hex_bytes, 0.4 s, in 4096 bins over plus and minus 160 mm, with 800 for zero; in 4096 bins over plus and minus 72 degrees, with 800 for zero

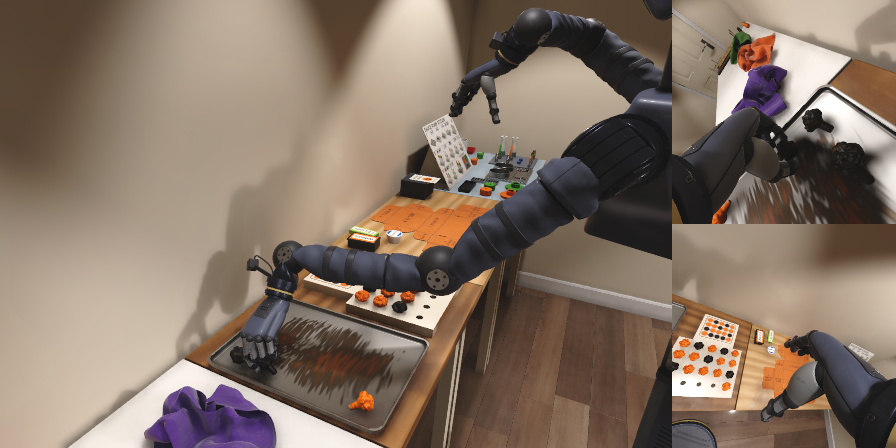R 330 197 1118, 0 100 0, -66 0 75, 96, tips 15 -12 123, 21 106 124, 4 106 125, -13 107 122, -28 104 102. L -147 647 778, 11 99 -8, 59 0 81, 21, tips 15 -21 125, 15 -69 125, 7 -44 74, -10 -40 65, -22 -40 59. Base. Camera 673, 0 40 92, 100 -1 0

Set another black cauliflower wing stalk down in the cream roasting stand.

80080080080080080000080080080080080080080080080080080080080080080079F89F6F8800800800F287FF7DD7FA80180D7FE8017FF7D38018017E38027F37EF800800800
